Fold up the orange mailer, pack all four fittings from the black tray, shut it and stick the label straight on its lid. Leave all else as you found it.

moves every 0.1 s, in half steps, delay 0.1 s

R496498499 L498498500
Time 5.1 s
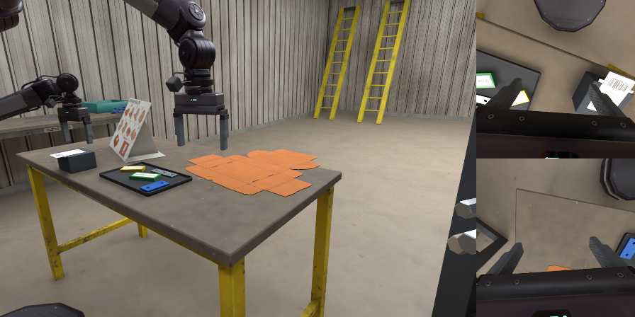C516 R478542423500600500408500539110e416436397 L348558516500600500408500539110e268533485

hold
Le500498516
Le496498526
L496500499e496496524
Le500498514
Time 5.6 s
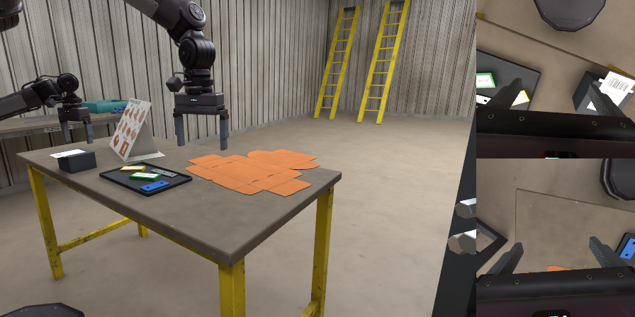C516 R478542423500600500408500539110e416436397 L348558516500600500408500539110e267533487

hold
hold
hold
B501499499
B504496497
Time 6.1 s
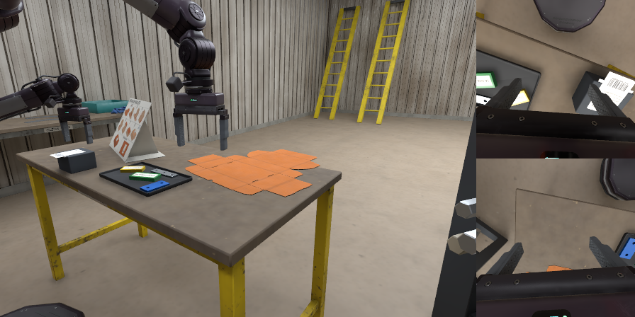C516 R478542423500600500408500539110e416436397 L348558516500600500408500539110e267532489

B509490493
B515482488
B521475482
B526469478
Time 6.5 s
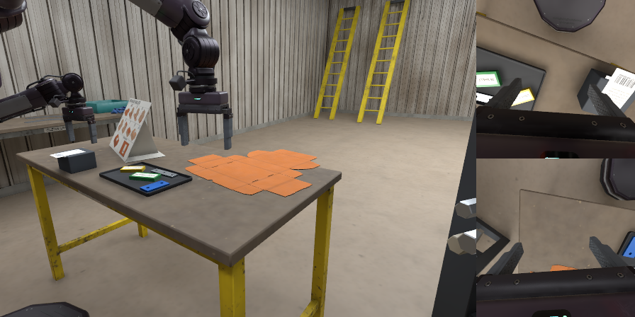C516 R482541421500600500409500541110e421436396 L354558517500600500409500541110e273532491

B531464475
B535459472
B538455468
B540452466
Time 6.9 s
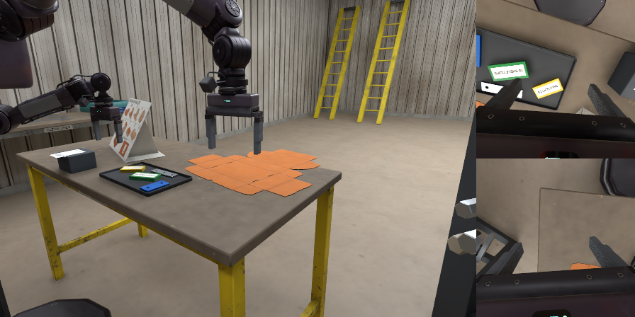C516 R501542413500600500412500547110e437437393 L380558518500600500412500548110e297532499

B542449464
B543447463
B544447463
B544447463
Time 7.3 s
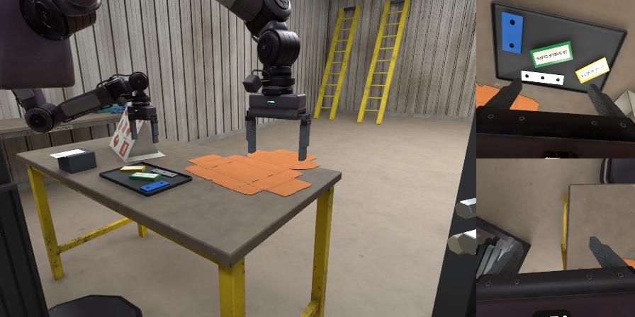C516 R524542399500600500418500557110e459436385 L416558517500600500418500557110e331532506

B543448463
B541450465
B539454467
B536457470
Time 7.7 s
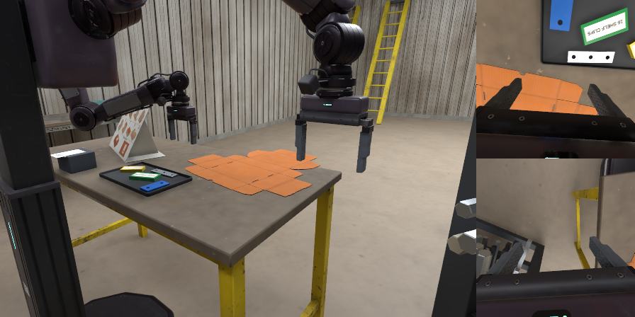C516 R547542381499600500424500565110e480436375 L452558511500600500425500566110e367533510

B532462473
B528467477
B523473481
B518479485
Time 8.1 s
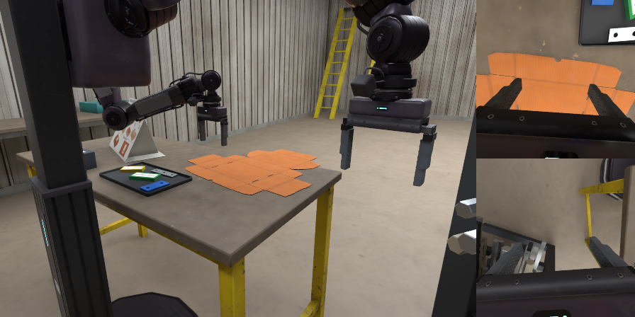C516 R563542367499600500430500572110e495436366 L480558504500600500430499572110e394533510

B512486490
B506493494
hold
hold
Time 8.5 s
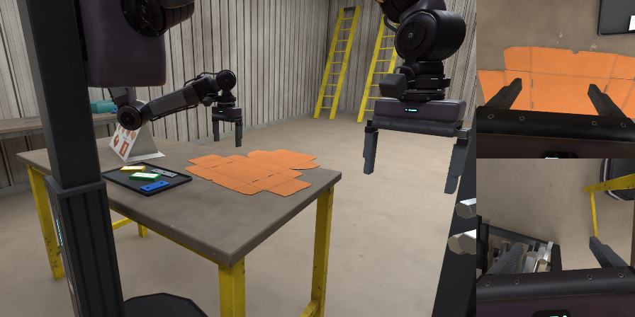C516 R569542360499600500433499574110e501436362 L490558500499600500433499574110e405533510

hold
hold
hold
hold
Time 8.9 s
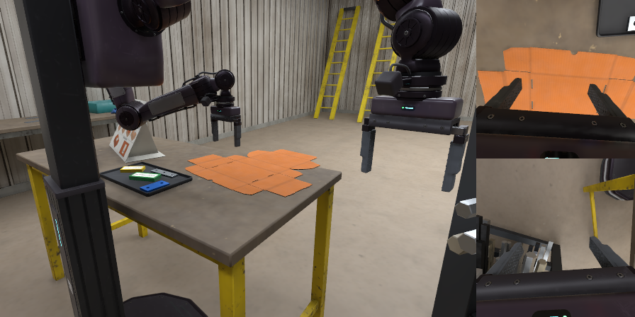C516 R568542361500600500433500574110e501436362 L489558500500600500433500574110e405532509

hold
hold
hold
hold
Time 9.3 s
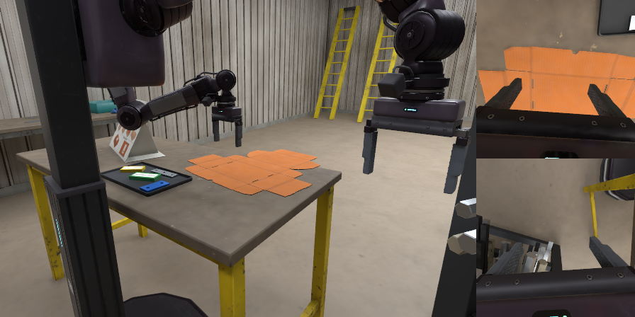C516 R569542361500600500433500574110e501436362 L490558500500600500433500574110e405532509

R498498500500500500460 L512500504507510497460
R498500500500500500460 L527500508511522492460
R496500501500500500460 L542502514518534485460
R496498501 L552504518525542481500
